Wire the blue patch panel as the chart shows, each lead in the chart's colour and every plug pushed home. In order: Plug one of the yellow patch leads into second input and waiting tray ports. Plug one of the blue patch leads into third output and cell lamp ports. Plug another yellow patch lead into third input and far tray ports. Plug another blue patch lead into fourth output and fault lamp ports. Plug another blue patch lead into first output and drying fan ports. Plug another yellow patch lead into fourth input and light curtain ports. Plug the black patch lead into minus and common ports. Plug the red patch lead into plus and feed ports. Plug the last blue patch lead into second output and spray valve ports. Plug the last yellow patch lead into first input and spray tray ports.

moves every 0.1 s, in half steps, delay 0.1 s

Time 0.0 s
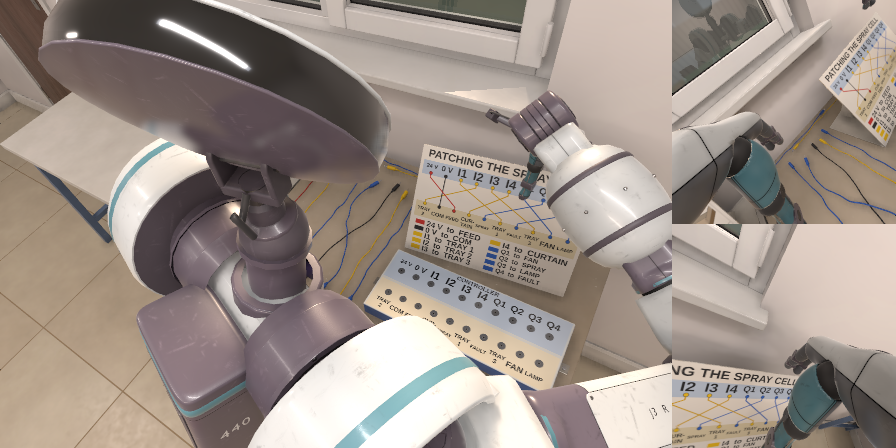C551 R587693417500600500580499560119t521486652i530630654m506630655e603666295 L466708476501600500420501440119t521513652i530370654m506370654e365708401

hold
B497500502
B488499509
B475498518
B463497526
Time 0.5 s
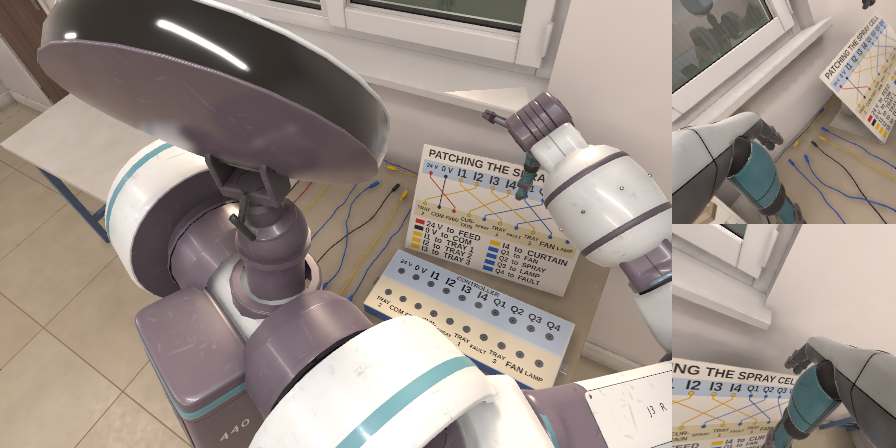C551 R584694418500600500579500562119t521486652i530630654m506630655e602666295 L462709474500600500421500439119t521513652i530370654m506370654e363708398

B453496533
B445495539
B439494543
B436493545
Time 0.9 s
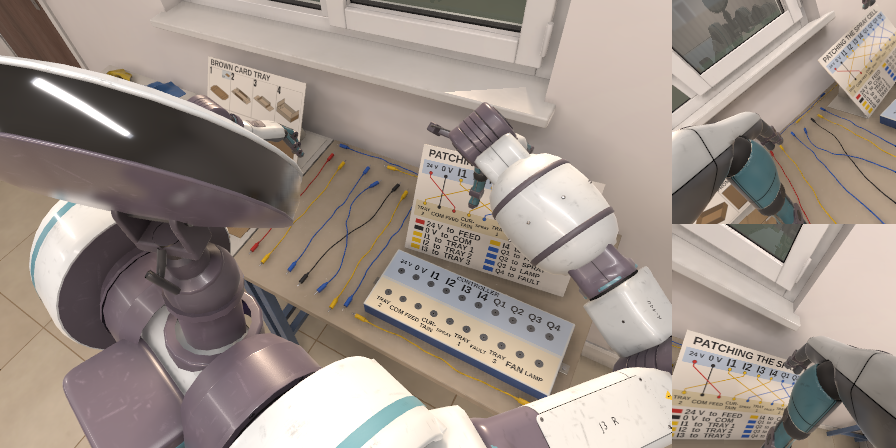C551 R555693415500600500572500569119t521486652i530630654m506630655e589666296 L428709459501600500428501431119t521513652i530370654m506370654e341708376

B436493546
B438494545
B442494542
B448495538
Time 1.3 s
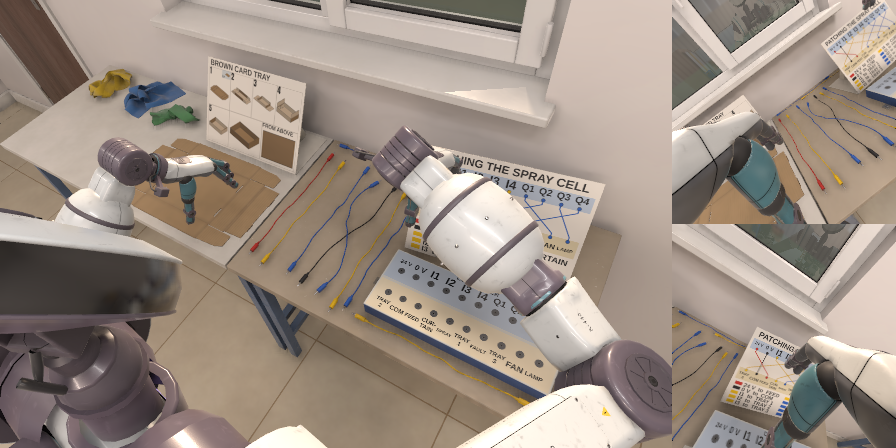C551 R519692407501600500562499579119t521486652i530630654m506630655e569666294 L387708433501600500438501422119t521513652i530370654m506370654e313708340

B457496532
B467497524
B479498515
B491499507
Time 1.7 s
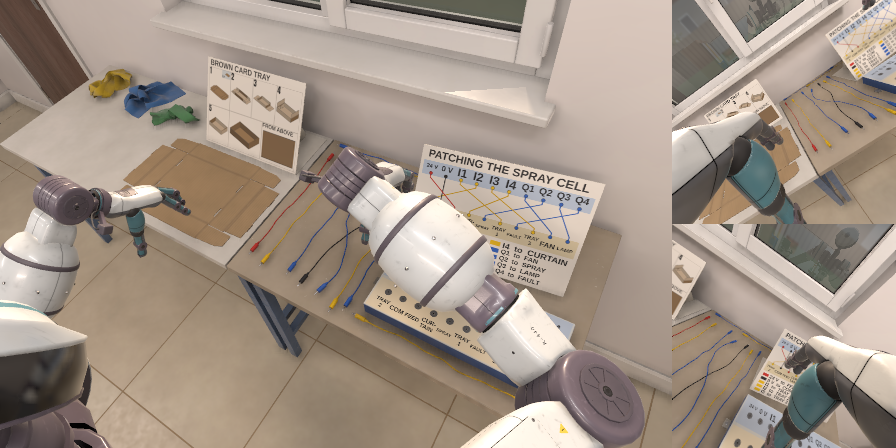C551 R496692400501600501554499584119t521486652i530630654m506630655e554666291 L363708413501600501445501416119t521514652i530370654m506370654e295709309

hold
hold
hold
hold
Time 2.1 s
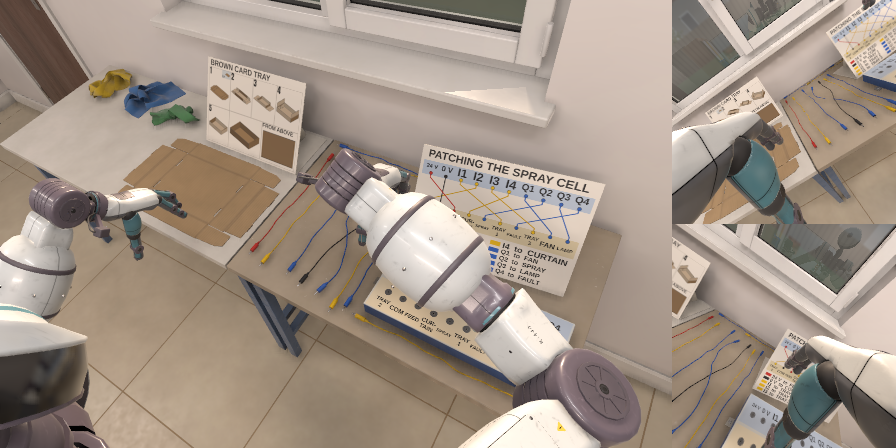C551 R497693401500600500554500584119t521486652i530630654m506630655e554666291 L363709414501600500445501416119t521514652i530370654m506370654e294708309

hold
hold
hold
hold
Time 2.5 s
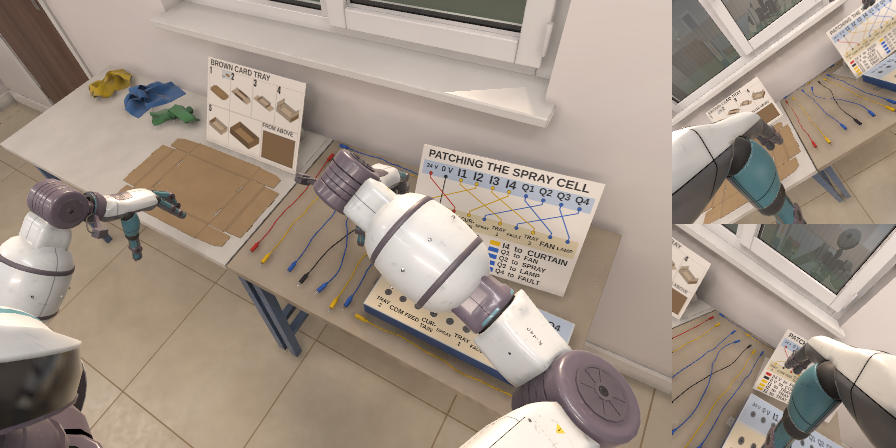C551 R496692400500600501554499584119t521486652i530630654m506630655e554666291 L362708414501600500445501416119t521514652i530370654m506370654e294708309

hold
R498500499
R498514499e490536500 L498512499e491498499
R498536499499500502500e480582503 L498530496499500502500e481498496
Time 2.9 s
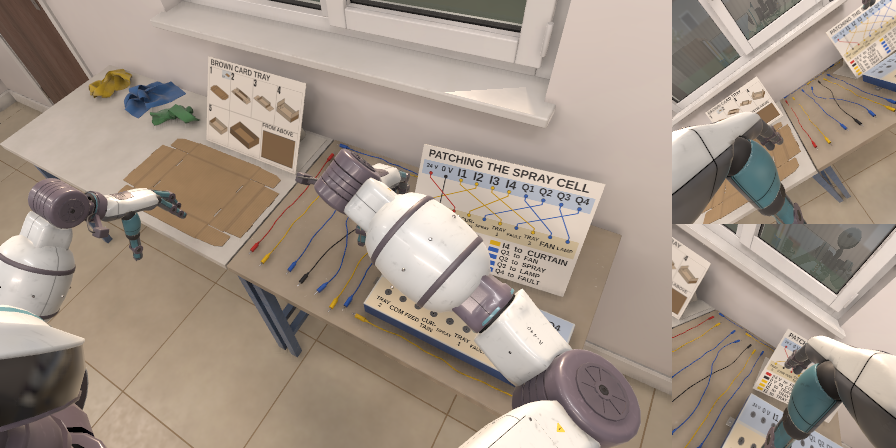C551 R497693400500600501554499584119t521486652i530630654m506630655e553668291 L363709414501600500445501416119t521514652i530370654m506370654e294708308

R500556497496500502500e476616510 L498546496496500502500e475508494
R500556500497500500500e472622512 L500550500e478516496
R500554500e470618510 L502552501e480520493
R500546500e475602511 L500548500e485524494
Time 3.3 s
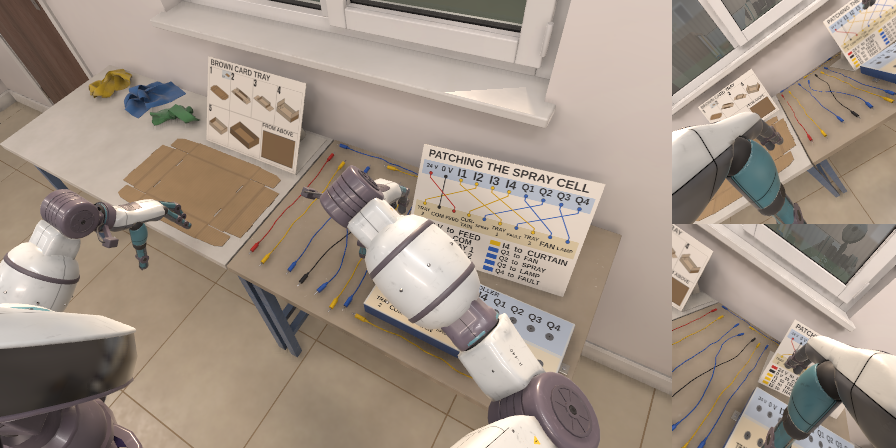C551 R496706400499600498554502584119t521486652i530630654m506630655e547694293 L362721413500600498445498416119t521514652i530370654m506370654e289711307

R500538500e479588515 L500540500e487526498
R500536500e479584515 L500538500e488528499
R500536500e479580515 L500538503e490528500
R500534503501500498500e478576514 L500536503501500498500e490528500
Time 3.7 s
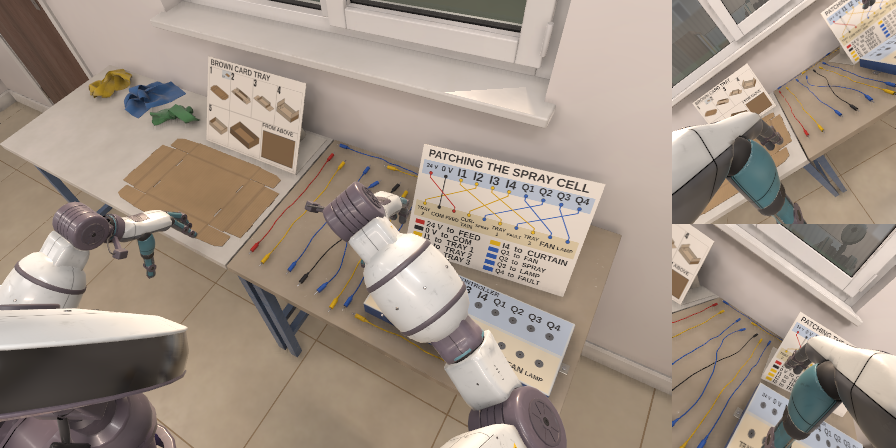C551 R496715400499600499554502584119t521486652i530630654m506630655e543713295 L362730413500600498445499416119t521514652i530370654m506370654e286717307

R500534503e475576511 L502536501e491528499
R500534500e472576512 L500536500e491526499
R500530500501500498500e466574512 L502532501503500500500e490524500
R502520501e465570517 L502524501e489522505
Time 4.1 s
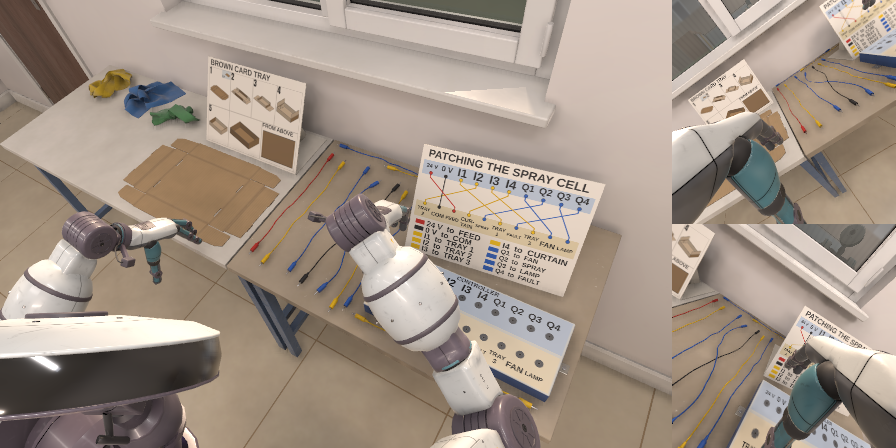C551 R496722400499600500554500584119t521486652i530630654m506630655e537729298 L362737413500600500445500416119t521514652i530370654m506370654e284722307

Re464552516 L500510503e491510506
L500500503e495500504
Re489506502 Le498496499
R500502500 L501504498500500500500
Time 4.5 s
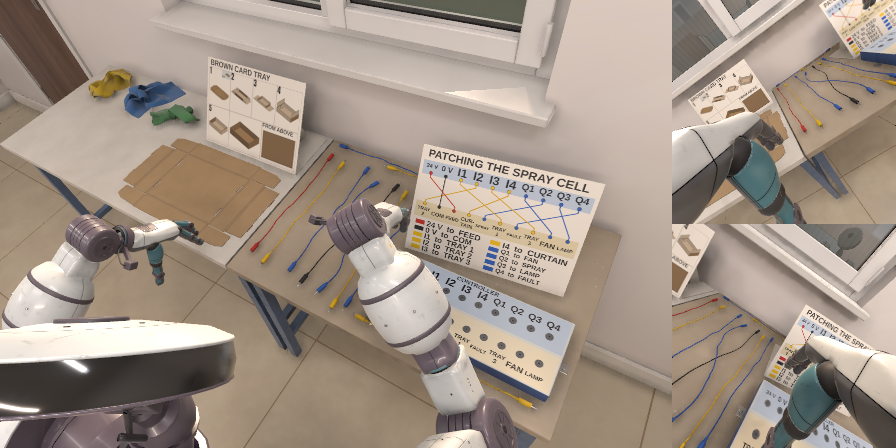C551 R497722400500600500554500584119t521486652i530630654m506630655e532736300 L363738414501600500445501416119t521514652i530370654m506370654e283723308

hold
R500500500501500498500
Li499500500m500503500
R500502500 Li497500500m500524497
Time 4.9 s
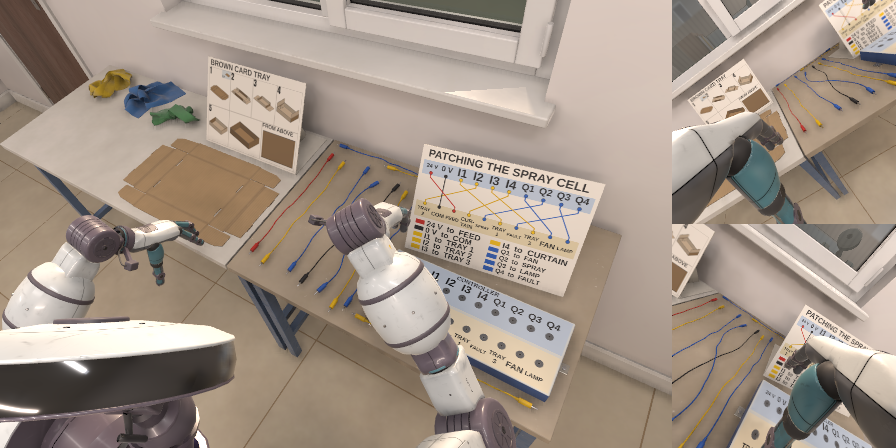C551 R497722400500600501554499584119t521486652i530630654m506630655e531736300 L363739414501600500445501416119t521514652i530370654m506370654e283723308

Li494500500m501558479
Li493500499m502566450
Lm502544446
Lm502516464
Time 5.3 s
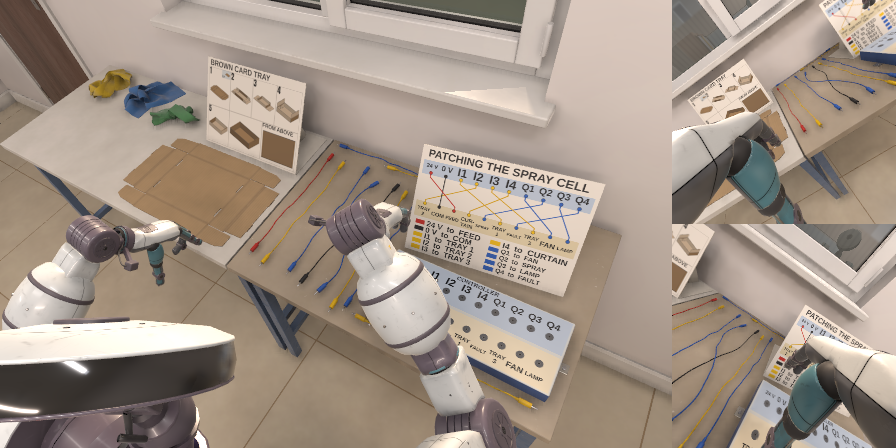C551 R497722400501600501554499584119t521486652i530630654m506630655e532736300 L363739414501600500445501416087t521514652i523373654m507438617e283723308

hold
Lm500501496
L500500500
Ri499500500m500497500 Lm500500499
Ri497500500m500476497
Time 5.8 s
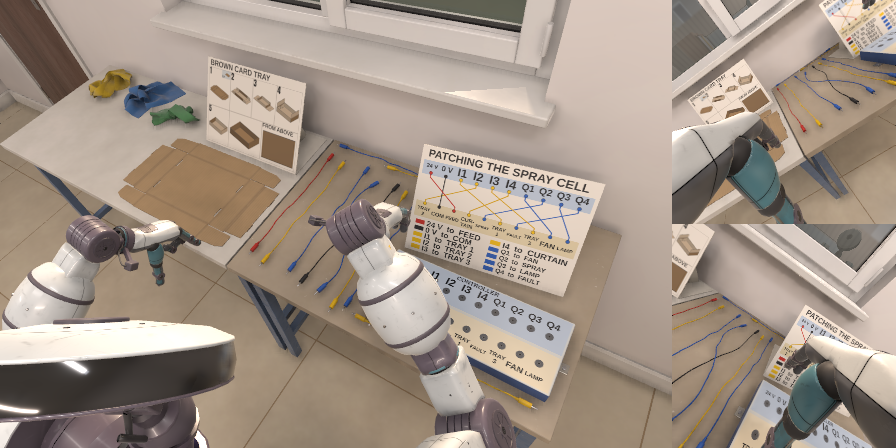C551 R497723400500600501554499584119t521486652i530630654m506630655e532736300 L363739414501600500445501416083t521514652i522374654m508446594e283723308

Ri494500500m501442479
Ri493500499m502433450
Rm502455446
Rm502484464
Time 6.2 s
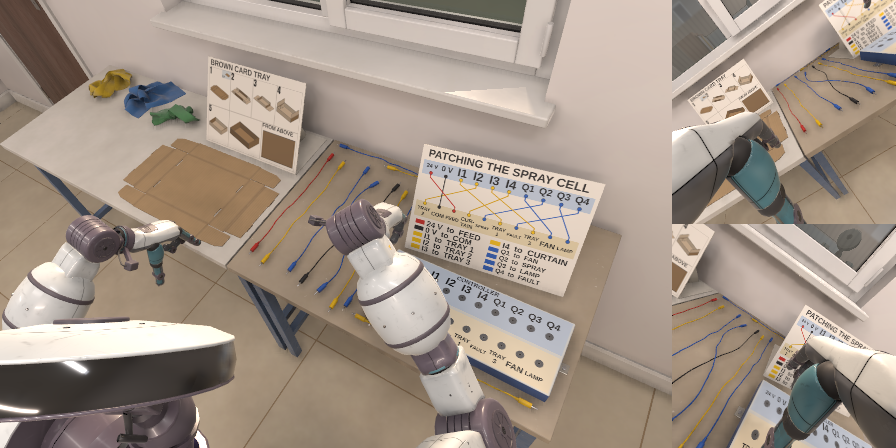C551 R497723400500600501554499584092t521486652i524628653m507570630e532736300 L363738414501600500445501416083t521514652i522374654m508446593e283723308

hold
Rm500500496
Ri500499500m500500498 Lt500499500i500501500
R501502496500498500500t500504501i500496500 L500492500t500496501i500505500
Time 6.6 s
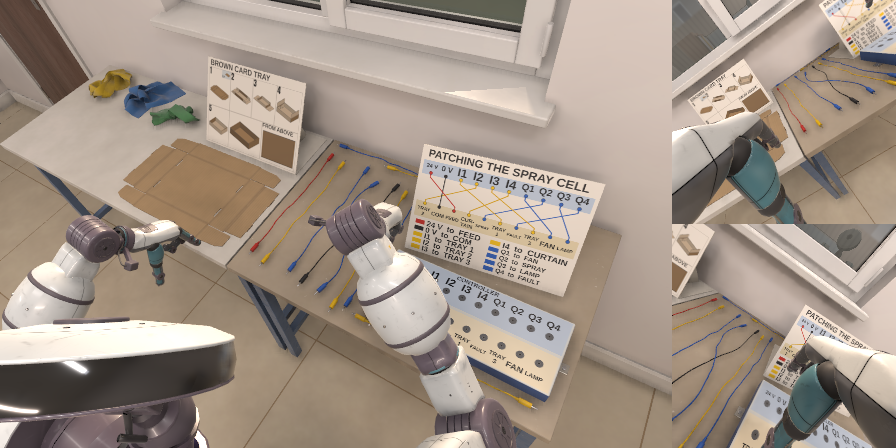C551 R497723400500600501554499584083t521486652i522625654m508555594e532736300 L363738414501600500445501416083t521514652i522375654m508446593e283723308

R504504491500494497500t500507501i500493500 L500482500t500493501i500507500
R513506482499486494500t500510501i499494499 L503464500t500491501i500506499
R520508473500480493500t500510500i500494498 L508450499t500490500i500506498
R526512464501474491500t500510500i500493499 L524444495498502499500t500490500i500507499
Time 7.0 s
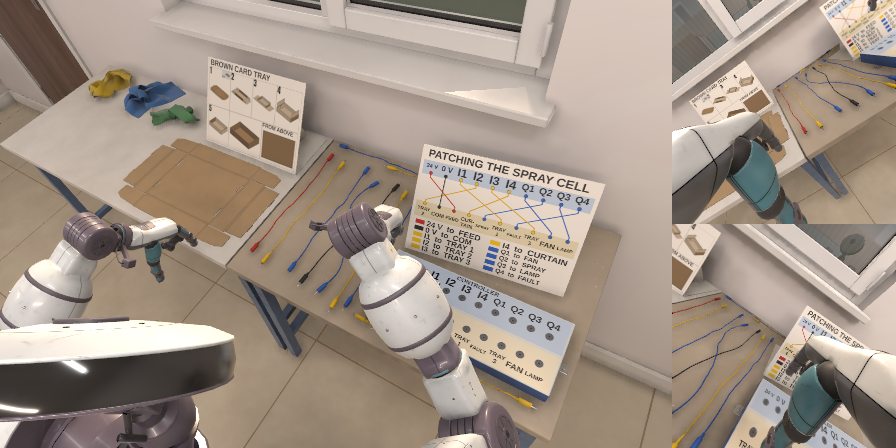C551 R498723398504600500548498588068t522496653i522614655m509554593e536737295 L363733414501600500445501416068t522505653i522386655m508446593e282721311

R529514457500470490500t500510500i500491500 L541450491498506499500t500490500i500508500
R531514454498468489500t500510500i500490496 L564464487497508498500t500490500i500510496
R531514454498468489500t500509498i501490490 L581482485497508498500t500491498i500510490
R532516456500466490500t501510492i502491485 L593494481495510496500t501490492i502509485
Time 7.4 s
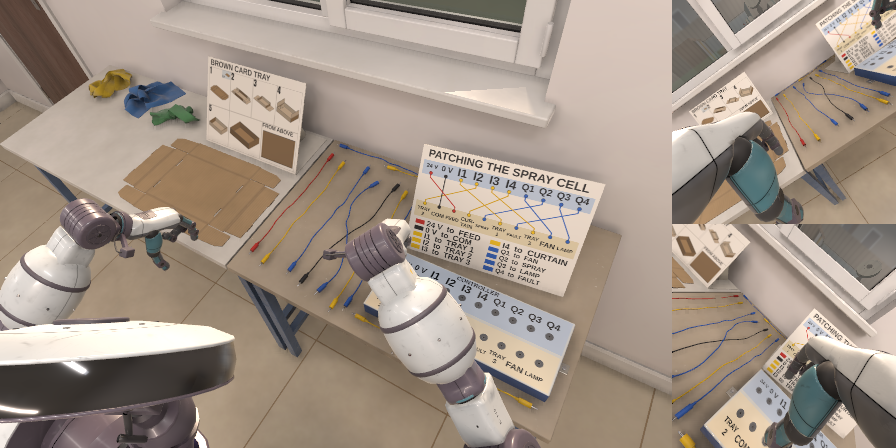C551 R505726389512599502527495596049t522508653i522602652m509554593e546736280 L374724411502600499442500419049t522492653i522398652m508446593e281717323

R530516455500466490500t502511484i502492485 L600500479495510496500t502489484i503508485
R531514454501468488500t502510483i502491491e551480421 L603500478496512495500t502490483i502509491
R531516454501468488500t501507488i502491496 L601500480496512495500t501493488i501509496
R531514454500466490500t500507495i501490500 L600500479496512495500t500492495i501510500
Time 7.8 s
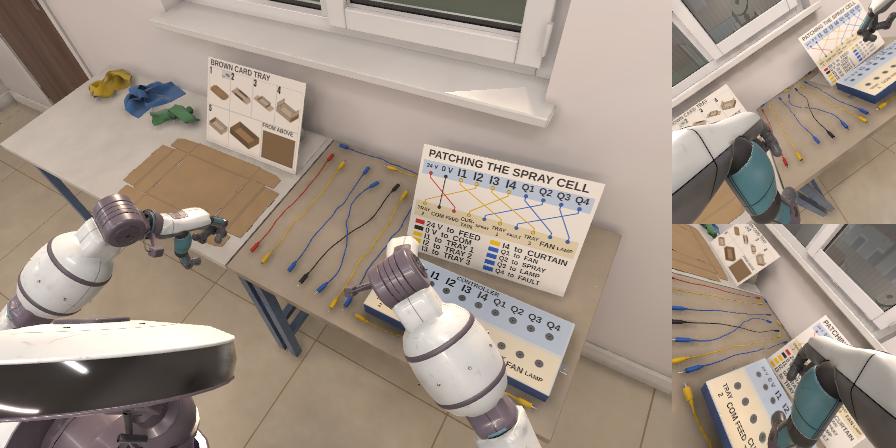C551 R511729380520598506505493600031t524521638i524591636m509554593e554734268 L392723407503600496436499423031t524479638i525409636m508446593e282711335

R533514455500466490500t500508498i501495500 L603500478496512495500t500491499i501505500
R529514460499472492500t500509500i500495500 L590500482496510495500t500491500i501505500
R524512468499478494500i500497500 L569500486496506495500e518452567
R517508473499480494500t500501500 L558500488498506493500t500499500e521464553
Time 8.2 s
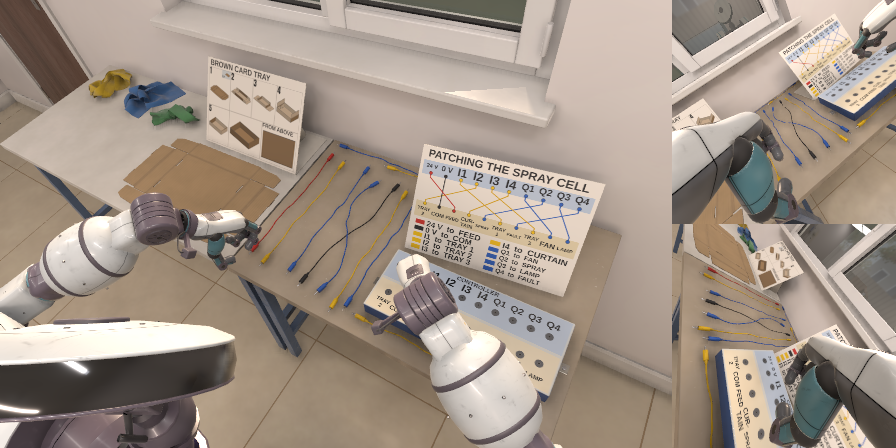C551 R518732371526596511481494598017t524531633i526582635m509554593e562728251 L413724402504600493430498428016t524468634i526418635m508446593e285699356

R516508475499482494500t500501500 L555500488499506494500t500499500e530496544
R519508474500482493500t500502500 L557500490498506496500t500498500e551552535
R520510473500482493500t500499500i500499500 L561500488496508495500t500499499i500502499m500500499e568584529
R520510473501480496500t501502499i501496499m500500498 L564500487498508496500i499500500m500500499e571574532
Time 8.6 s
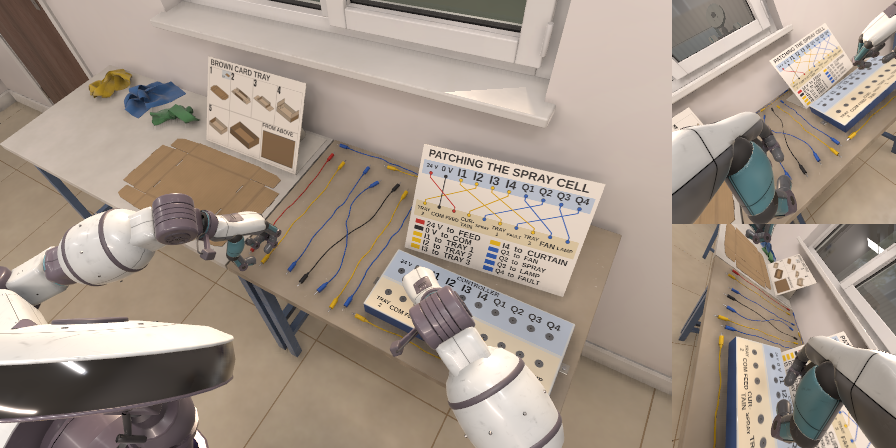C551 R521734365530594515467496594012t524534633i526580635m509554593e566723241 L425724399506599491427498431012t524465634i526420635m508446593e292698366

R524514468499478494500t500502500i500500499m499500500 L573500484497508498500t500500499i500501500e581566539
R529516460499474492500t500502499i500499499m500500499 L589498480495508496500t500496499i500503499m500500498e599568545
R534526453500476493500t500501500i500502500m500500501 L600500479496510495500t501493498i501507498m500501496
R535538452501482496500i500501501 L603502478498512496500t500499501i500499501m500500501
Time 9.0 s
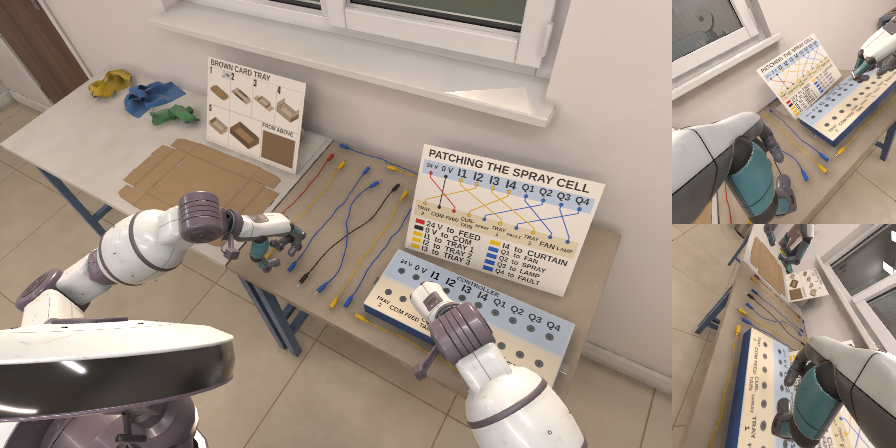C551 R526736358533593519451499587010t524536633i526579634m508554592e570716228 L441723396508599488423498436010t524464632i526422635m509446592e311714374

R534546450500490497500 L603500478497512498500
R534554450501496498500 L600500479495510496500
R533554455500498500500 L600500479496510495500
R529548460 L601500477496510495500t500501500i500499500
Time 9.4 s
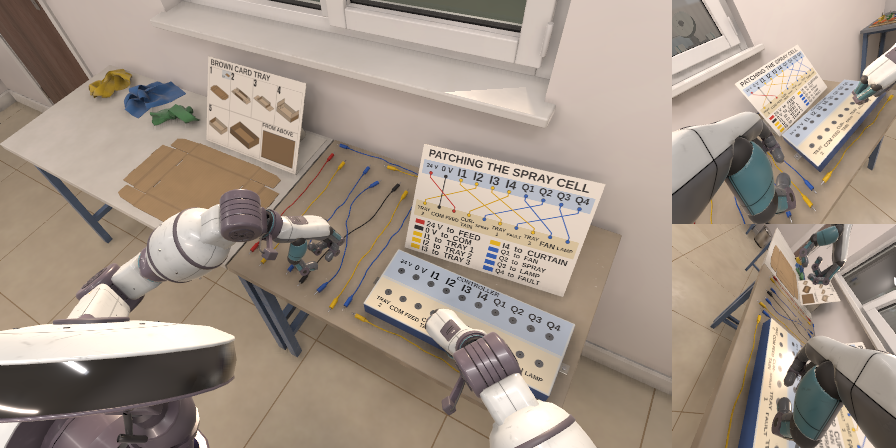C551 R534746348534591523444500583010t524536633i526580635m508554593e572707211 L463723391509598484418498443009t524463633i526421636m509446592e335725383

R522536469 L603500478496512495500
R514524481 L601500480498512496500
R507514490 L590500482498510496500
L579500483498508496500
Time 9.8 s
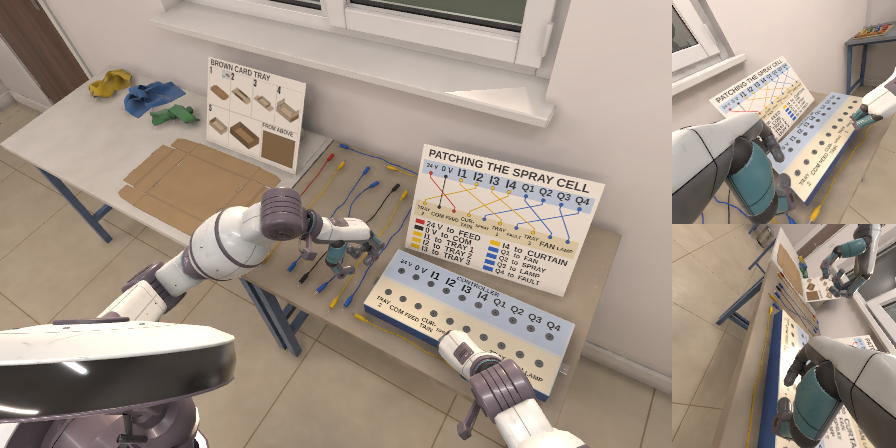C551 R539754341533591523443500582010t524536633i526580635m508554593e572702201 L485723386510598481413499450010t524463633i526420636m509446593e359731387

L559502486498506496500
R500498500 L540500492
L520498497500502497500
L507500498
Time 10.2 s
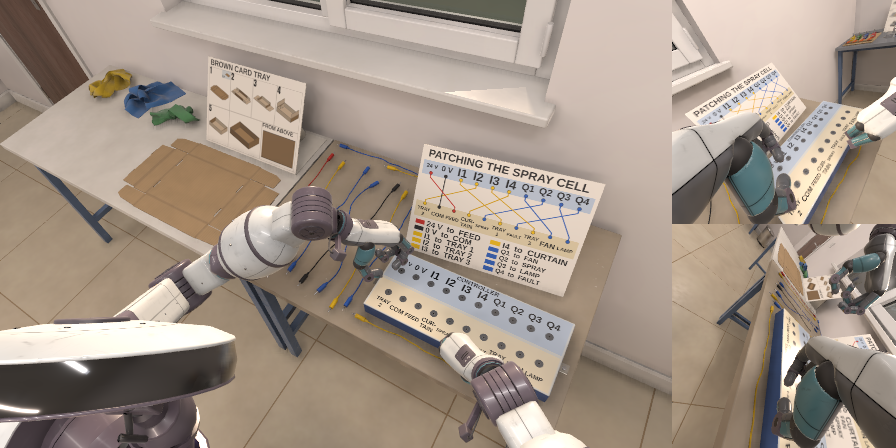C551 R539754341533592523443500582010t524536633i526580635m508554593e572701201 L500723383511597479411500455010t524463633i526420636m509446593e373732387

hold
hold
L499500502
hold
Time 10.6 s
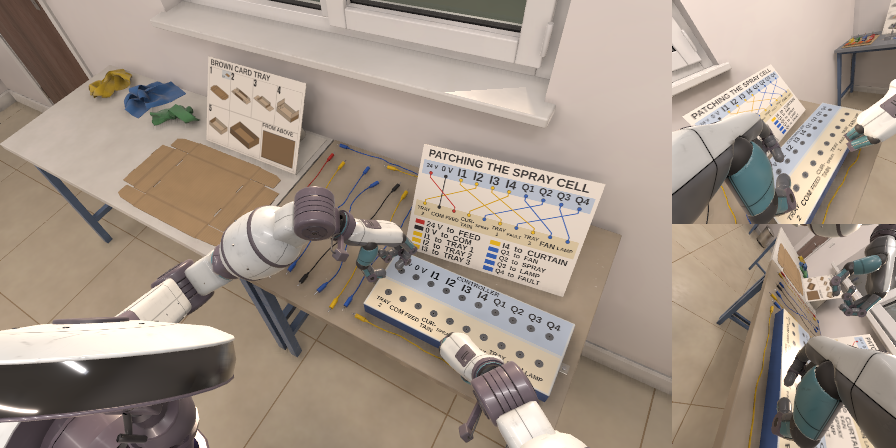C551 R539754341533592523443500582010t524536633i526580635m508554593e572701201 L500723383511597479411500455010t524463633i526420636m509446593e373733387

hold
R497514500i500501500
R497528500t500496500i499504500
R497546500t500492500i499508500
R497554500500502500500
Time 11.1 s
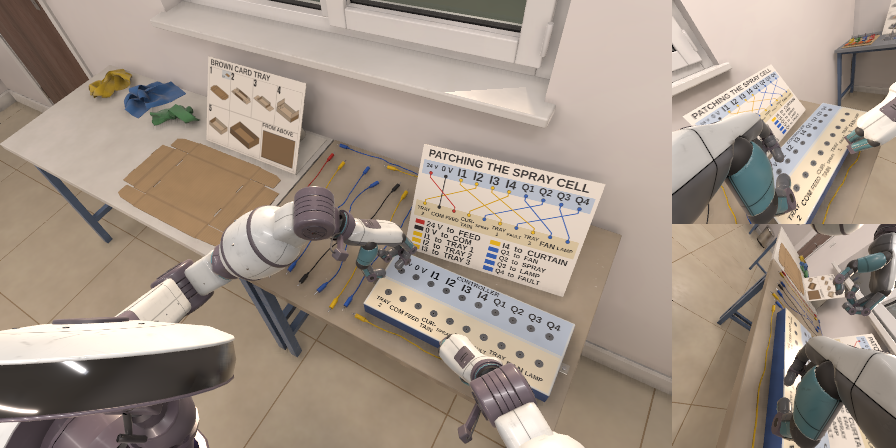C551 R539757341533592523443500582012t524536633i526581635m508554593e571703201 L500723383511597479411500455010t524463633i526420636m509446593e373733387

R496556499
R494550501
R497540500
R500528500
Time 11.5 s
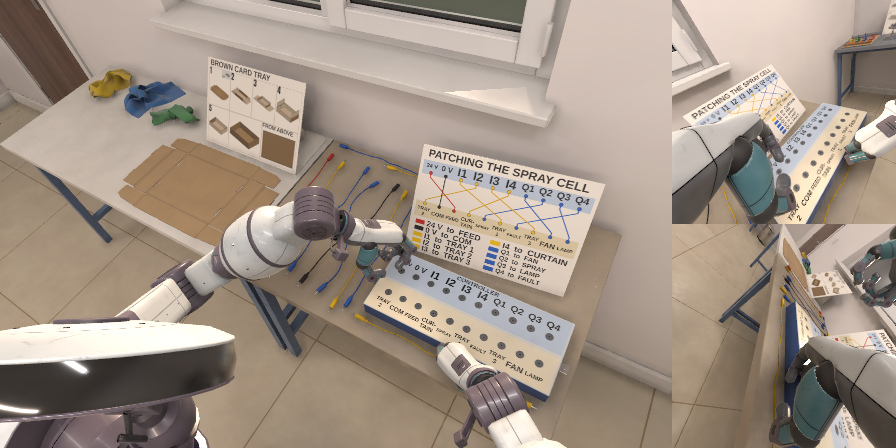C551 R538769341533592522444500583022t524529633i525588635m508554593e568708201 L500723383511597479411500455010t524463633i526420636m509446593e373733387

R503522500
R505518504 L502502501
hold
R504506501498502499500m500501501
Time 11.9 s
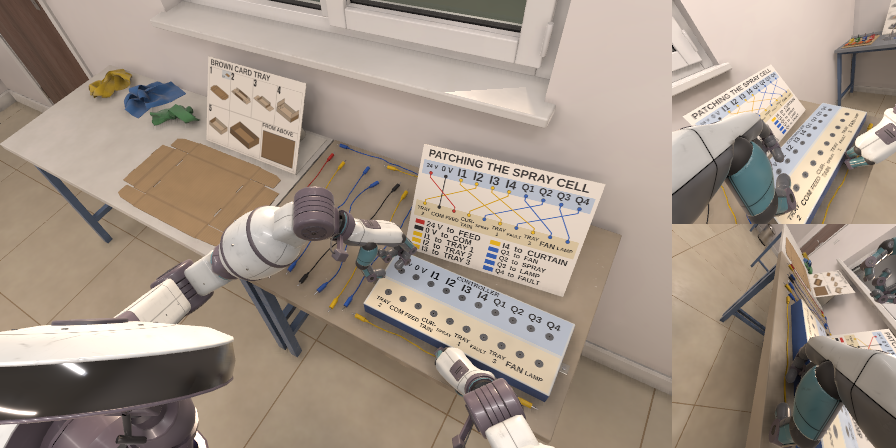C551 R537773341533591523443499582021t524529633i525587635m508554592e567710200 L500723382511597479411500455010t524463633i526420636m509446593e373733387

hold
Rm500501502
R503504502t500501500i500499500m500501501
R503504500497504500500t500505500i500496500
R501502496496510502500
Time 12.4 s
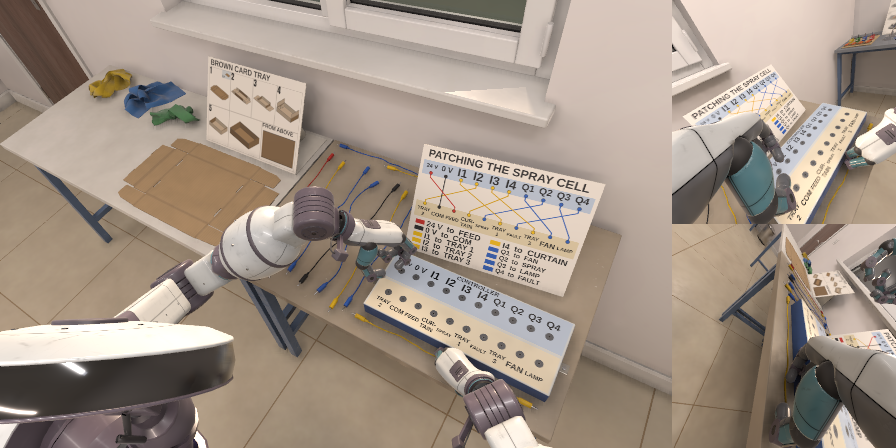C551 R537773341533591524444499583022t524529633i525588635m508554593e567710200 L500723382511597479411500455010t524463633i526420636m509446593e373733387

R497502490495518506500i501496500
R494502488496526509500t500502500i501496500
R492502484496532509500
R492502484493534510500t500502500i500497501
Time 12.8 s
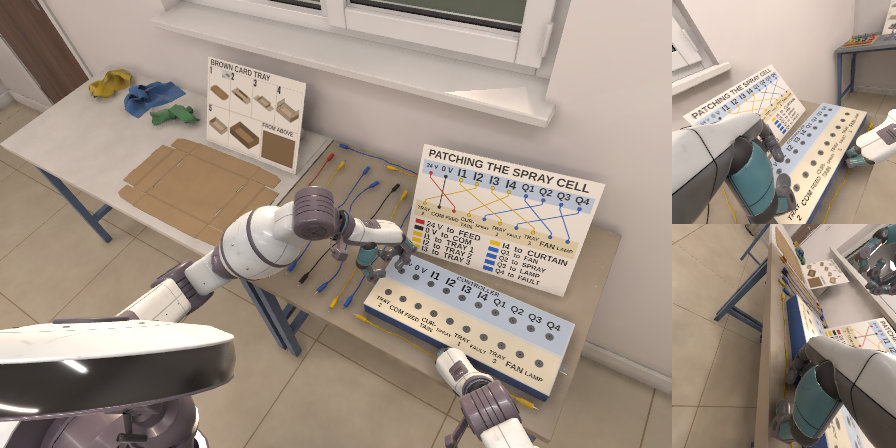C551 R537773339532593518454499589015t524534633i526584635m508555593e565712199 L500723383511597479411500455010t524463633i526420636m509446593e373733387

R494502488495536511500t500502499i500496499m500499498
R496504492495536511500t500498500i500499500m500499500
R499504494496532509500t500499500i500498500e482528507
R500504497495524506500t500506498i501493498m500500498
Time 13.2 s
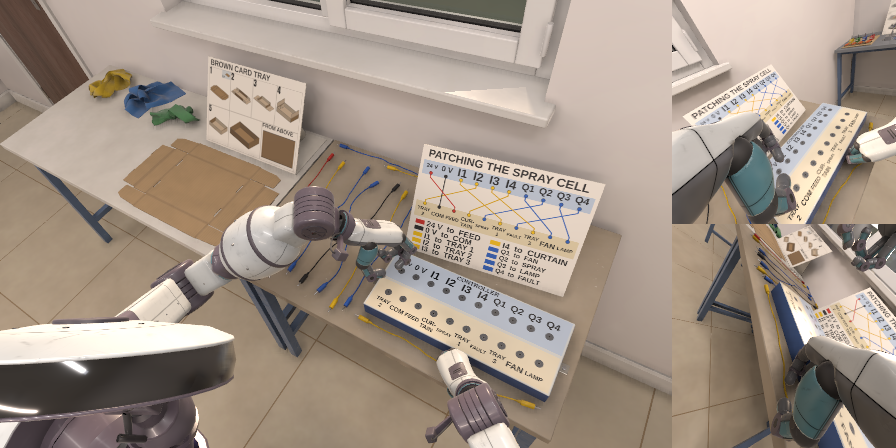C551 R535773336527596507478499598012t524535633i526581634m508554592e560719198 L500723383511597479411500455010t524463633i526420636m509446593e373733387

R501506498498514503500t501513496i502488496m500499496
R501504498
R501502498498500499500t500495502i499507503m500501502
Rt499490504i498512505m500501503
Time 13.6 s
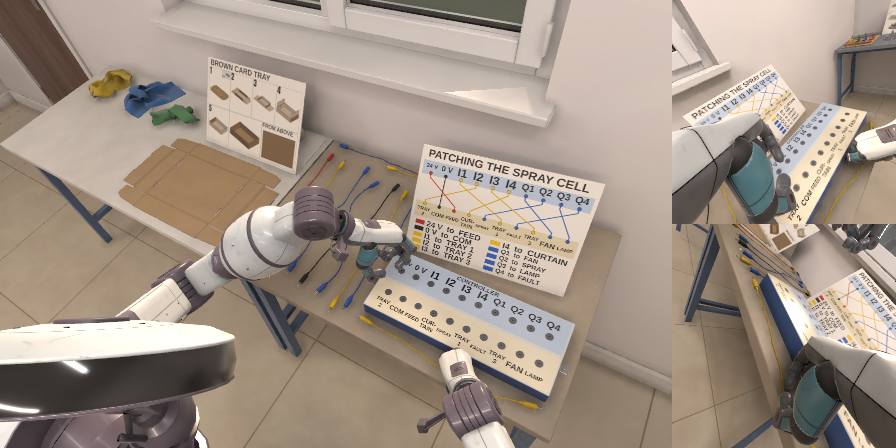C551 R535774335524597503490500599000t525545630i528571631m508553589e558722199 L500723383511597479411500455010t524463633i526420636m509446593e373733387

hold
R500502500t499499501i499502503m500500501
R500506500t500504500i500498502
Rt500505500i500497502
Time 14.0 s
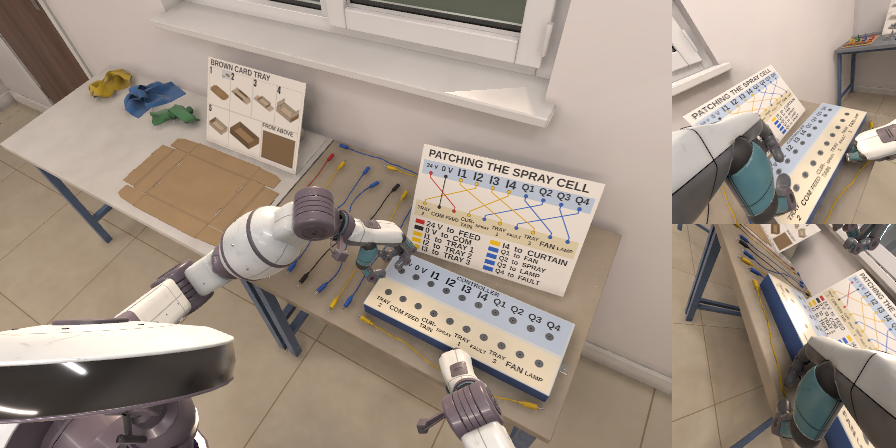C551 R535774335524597502490500599010t524536633i526579634m508554592e558722199 L500723382511597479411500455010t524463633i526420636m509446593e373733387

Rt500505500i500497501
R501508498i500496501
Rt500503500
Rt500503500i500497501
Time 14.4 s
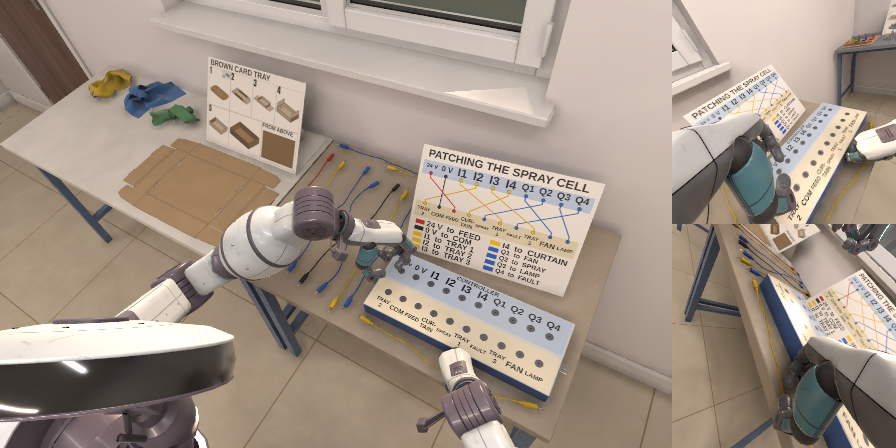C551 R535774336524597503490500599002t524542633i527574634m508554592e558722199 L500723383511597479411500455010t524463633i526420636m509446593e373733387

Rt500503500i500497501
Rt500503500i500497501
Rt500503500i500497501
Rt500503500i500497501
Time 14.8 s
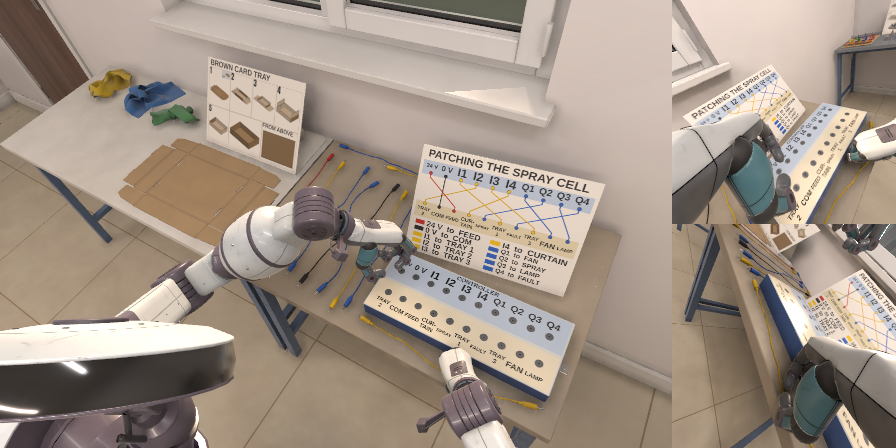C551 R535774336524597502490500599000t524545633i527571634m508554592e558722199 L500723383511597479411500455010t524463633i526420636m509446593e373733387

Rt500504500i500497501
Rt500504500i500497501
Rt500504500i500497501
Rt500504500i500497501
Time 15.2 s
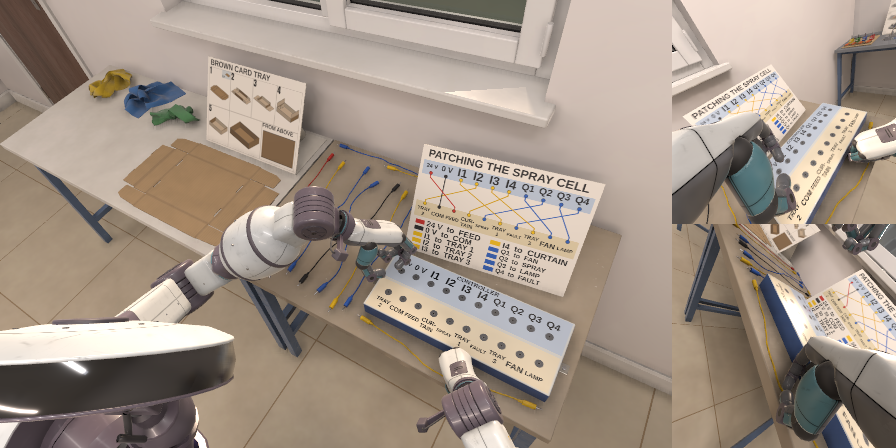C551 R535774336524597503490500599000t524549633i528568634m508554592e558722199 L500723383511597479411500455010t524463633i526420636m509446593e373733387

R499510494499500504500t500504500i500497501
R499510492499500509500t500505500i500497501
R499510492496500512500t501500499i500500501
R499512492497500515500t501503498i500497499m500500499
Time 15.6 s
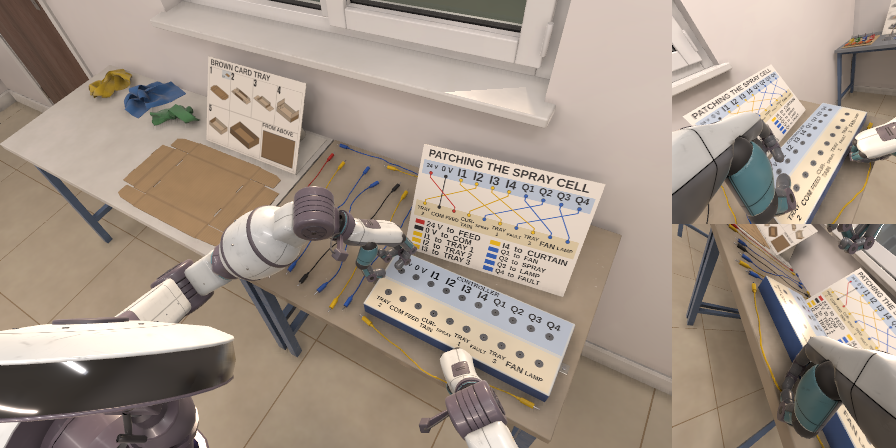C551 R534773335520598502490500599000t523552634i527568635m508554592e559721198 L500723383511597479411500455010t524463633i526420636m509446593e373733387

R500512493498500513500t502505497i501495498m500499496
R500508493499500512500
R499504494m500500496
R500498497m500500496
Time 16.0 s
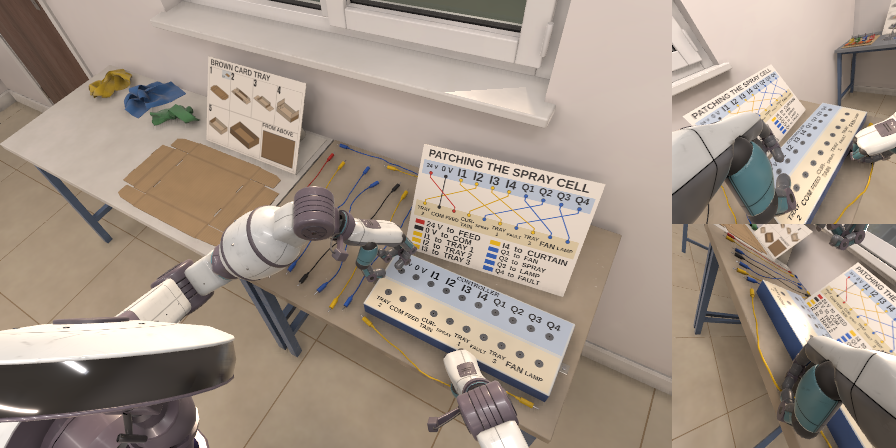C551 R534774334511599501490500600000t523552634i528567635m508553588e560718197 L500723383511597479411500455010t524463633i526420636m509446593e373733387

R501486498m500500496
R502472501m500500496
R502458504t501504498i500497499m500500496
R502452507t501503498i500498499m500501498
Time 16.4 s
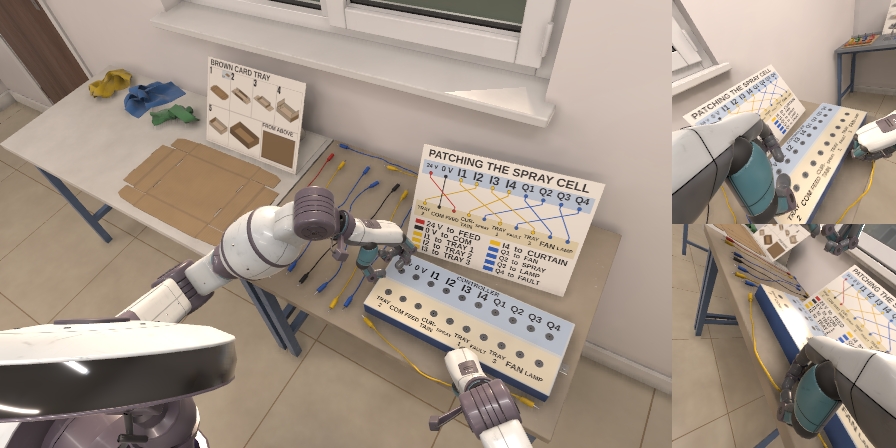C551 R534768334511599501490500600000t523551634i528567635m508554583e562716198 L500723383511597479411500455010t524463633i526420636m509446593e373733387

R504454508m500501500
R504460505m500501502
R505470504
R503482502m500500502
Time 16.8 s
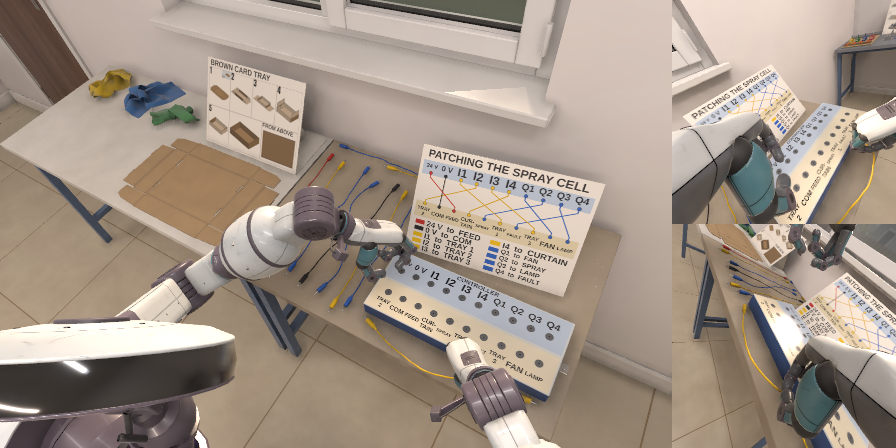C551 R535760335511599501490500599000t523551634i528567635m508555583e564714199 L500723383511597479411500455010t524463633i526420636m509446593e373733387

R500492503
hold
hold
hold
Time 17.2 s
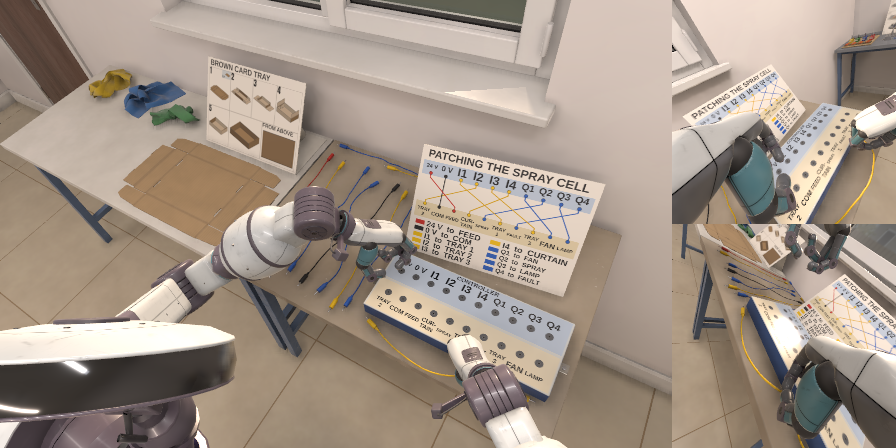C551 R535759336511599501490500599000t523551634i528567635m508554585e565714200 L500723383511597479411500455010t524463633i526420636m509446593e373733387

hold
hold
hold
hold
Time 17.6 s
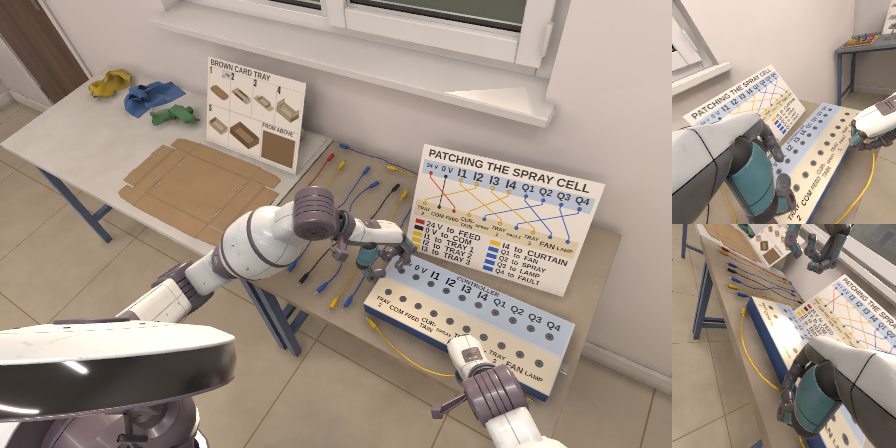C551 R535759336511599501490500599000t523551634i528567635m508554585e565714200 L500723383511597479411500455010t524463633i526420636m509446593e373733387

R502494504499500502500 Lt500503500i499497500
R506486509 Lt500506501i499494500
R511474518 Lt500506500
R517464525500498503500
